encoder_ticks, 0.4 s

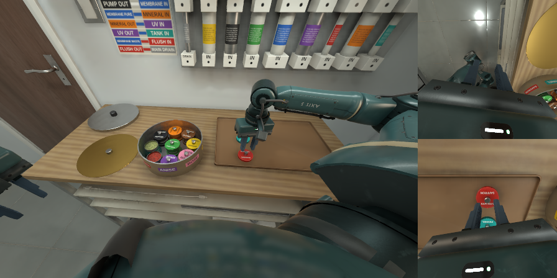R joints 74 77 -76 125 -94 91 65, 353 -319 876, 0 0 -100, 30 95 0, 28. L joints 129 60 -125 120 -74 81 -82, 383 265 949, -1 0 -100, 71 -70 0, 36. Torso joints 326. Base. Head -26 44. Camera 103 -36 1258, 64 -31 -70, -44 -90 0
2890,2926,1184,3471,983,3079,2787,28,3516,2734,625,3411,1210,2971,1112,36,326,0,0,2048,1751,2551

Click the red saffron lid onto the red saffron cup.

2883,2925,1180,3472,974,3071,2792,28,3516,2733,625,3411,1210,2971,1112,36,326,0,0,2048,1751,2551
